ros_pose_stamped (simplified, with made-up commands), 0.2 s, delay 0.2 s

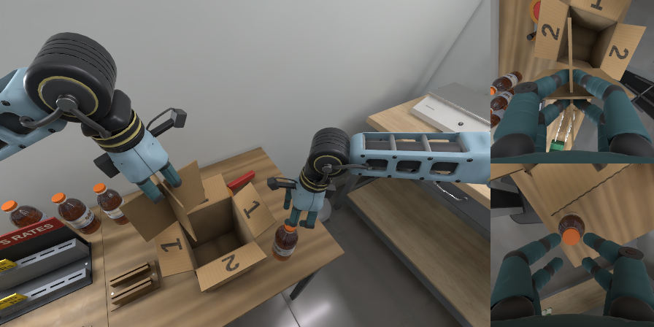R 405 -125 259, 0 11 -99, 100 -6 0, 26, tips 18 -21 131, 19 21 131, -19 21 131, -19 -21 131. L 370 148 424, 10 -10 -99, -74 -67 -1, 0, tips 19 5 131, 19 -8 130, -19 -7 131, -19 6 130. Base. Head 0 48. Camera 133 0 751, 67 0 -74, 0 -100 0
right_pose: {position: {x: 0.4051, y: -0.1245, z: 0.2586}, orientation: {x: -0.727, y: -0.684, z: -0.038, w: 0.037}}
right_gripper: {position: 0.0260}
right_thumb: {thumb_x: 0.0184, thumb_y: -0.0211, thumb_z: 0.1309}
right_index: {index_x: 0.0186, index_y: 0.0211, index_z: 0.1308}
right_middle: {middle_x: -0.0186, middle_y: 0.0210, middle_z: 0.1308}
right_ring: {ring_x: -0.0186, ring_y: -0.0206, ring_z: 0.1308}
left_pose: {position: {x: 0.3697, y: 0.1481, z: 0.4245}, orientation: {x: 0.912, y: -0.405, z: 0.069, w: 0.027}}
left_gripper: {position: 0.0000}
left_thumb: {thumb_x: 0.0186, thumb_y: 0.0053, thumb_z: 0.1306}
left_index: {index_x: 0.0186, index_y: -0.0080, index_z: 0.1305}
left_middle: {middle_x: -0.0186, middle_y: -0.0068, middle_z: 0.1306}
left_ring: {ring_x: -0.0186, ring_y: 0.0065, ring_z: 0.1302}
base: {forward: 0.0000, left: 0.0000, turn_left: 0.000}
head: {pan: -0.001, tilt: 0.837}

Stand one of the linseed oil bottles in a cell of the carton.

right_pose: {position: {x: 0.4053, y: -0.1253, z: 0.2587}, orientation: {x: -0.727, y: -0.685, z: -0.038, w: 0.038}}
right_gripper: {position: 0.0261}
right_index: {index_x: 0.0186, index_y: 0.0212, index_z: 0.1307}
right_middle: {middle_x: -0.0186, middle_y: 0.0211, middle_z: 0.1308}
right_ring: {ring_x: -0.0186, ring_y: -0.0207, ring_z: 0.1307}
left_pose: {position: {x: 0.3851, y: 0.0755, z: 0.3915}, orientation: {x: 0.926, y: -0.368, z: 0.074, w: 0.026}}
left_thumb: {thumb_x: 0.0186, thumb_y: -0.0082, thumb_z: 0.1238}
left_index: {index_x: 0.0186, index_y: 0.0124, index_z: 0.1198}
left_middle: {middle_x: -0.0186, middle_y: 0.0148, middle_z: 0.1188}
left_ring: {ring_x: -0.0186, ring_y: -0.0132, ring_z: 0.1194}
